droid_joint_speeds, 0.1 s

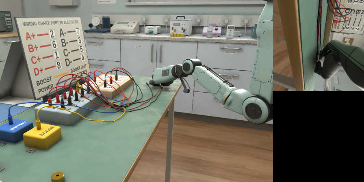R joints 36 -7 118 7 -47 -73, 516 -325 727, 26 -79 -56, 96 28 4, 0, tips 22 44 129, 24 69 131, 8 55 75, -13 51 67. Torso joints 463. Base. Camera 236 881 1084, 31 -90 -30, -95 -33 1

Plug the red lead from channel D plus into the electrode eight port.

[-0.08, 0.13, 0.36, -0.13, -0.54, 0.17, 1.00, 0.000, 0.000, 0.000, 0.000, 0.000, 0.000, 0.000, 0.000, 0.000, 0.000, 0.000, 0.000, 0.001, 0.000, 0.000, 0.00]
